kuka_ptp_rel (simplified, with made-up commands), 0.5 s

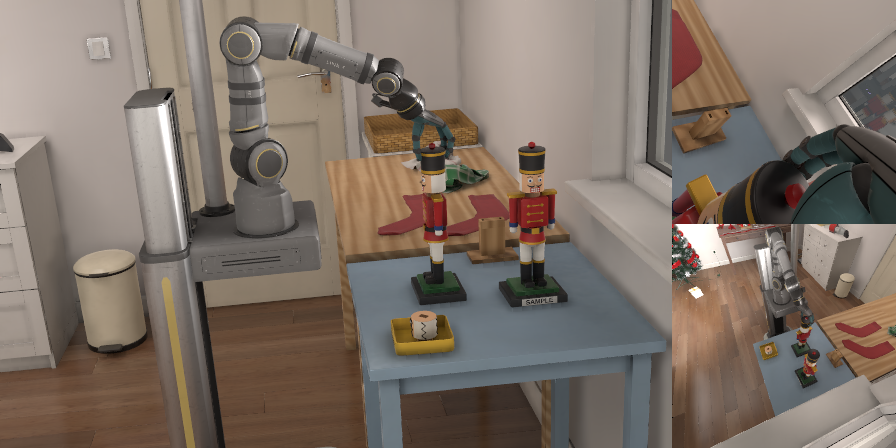R joints -27 -9 -33 123 20 34 -41, 444 4 337, -1 0 -100, 94 34 -1, 49, tips 13 10 104, 19 71 105, 3 72 105. Torso joints 581. Base. Camera 138 -1852 822, 4 95 -32, 99 -7 -8

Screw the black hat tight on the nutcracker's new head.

PTP_REL {A1 18.73, A2 3.22, A3 31.96, A4 -1.94, A5 -46.00, A6 11.67, A7 88.71}
GRIP(34.3)
